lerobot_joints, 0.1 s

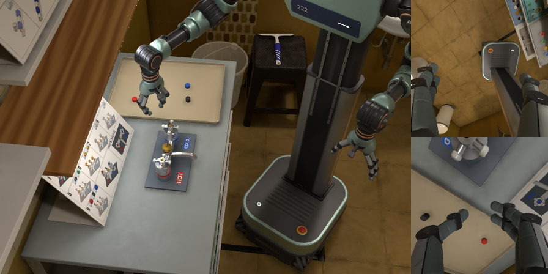R joints 6 33 85 33 -92 18, 442 -446 962, 0 -1 -100, 93 -36 0, 35, tips 0 -27 145, 12 25 147, -12 26 147. L joints -32 7 130 7 -98 91, 243 248 971, -1 -2 -100, -7 -100 2, 126, tips 0 75 145, 12 -74 147, -12 -74 147. Torso joints 928. Base. Camera 1306 462 2244, -51 -40 -76, -61 79 -1
{"right_j1.pos": 5.7, "right_j2.pos": 33.1, "right_j3.pos": 85.2, "right_j4.pos": 32.6, "right_j5.pos": -91.7, "right_j6.pos": 18.3, "right_grip.pos": 28, "right_thumb_x.pos": 0.0, "right_thumb_y.pos": -26.5, "right_thumb_z.pos": 145.3, "right_index_x.pos": 11.5, "right_index_y.pos": 25.5, "right_index_z.pos": 146.9, "right_middle_x.pos": -11.5, "right_middle_y.pos": 25.6, "right_middle_z.pos": 146.7, "left_j1.pos": -31.7, "left_j2.pos": 6.5, "left_j3.pos": 129.9, "left_j4.pos": 6.7, "left_j5.pos": -98.3, "left_j6.pos": 90.6, "left_grip.pos": 100, "left_thumb_x.pos": 0.0, "left_thumb_y.pos": 75.1, "left_thumb_z.pos": 145.4, "left_index_x.pos": 11.5, "left_index_y.pos": -74.1, "left_index_z.pos": 146.5, "left_middle_x.pos": -11.5, "left_middle_y.pos": -74.1, "left_middle_z.pos": 146.5, "t1.pos": 928.4, "forward.pos": 0.0, "left.pos": 0.0, "turn_left.pos": 0.0}

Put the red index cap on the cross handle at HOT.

{"right_j1.pos": 3.9, "right_j2.pos": 38.6, "right_j3.pos": 79.9, "right_j4.pos": 38.3, "right_j5.pos": -86.1, "right_j6.pos": 20.2, "right_grip.pos": 28, "right_thumb_x.pos": 0.0, "right_thumb_y.pos": -26.5, "right_thumb_z.pos": 145.4, "right_index_x.pos": 11.5, "right_index_y.pos": 25.4, "right_index_z.pos": 146.9, "right_middle_x.pos": -11.5, "right_middle_y.pos": 25.3, "right_middle_z.pos": 147.0, "left_j1.pos": -31.7, "left_j2.pos": 6.5, "left_j3.pos": 129.8, "left_j4.pos": 6.6, "left_j5.pos": -98.4, "left_j6.pos": 90.6, "left_grip.pos": 100, "left_thumb_x.pos": 0.0, "left_thumb_y.pos": 75.1, "left_thumb_z.pos": 145.4, "left_index_x.pos": 11.5, "left_index_y.pos": -74.1, "left_index_z.pos": 146.5, "left_middle_x.pos": -11.5, "left_middle_y.pos": -74.1, "left_middle_z.pos": 146.5, "t1.pos": 928.4, "forward.pos": -0.1, "left.pos": 0.1, "turn_left.pos": 0.0}
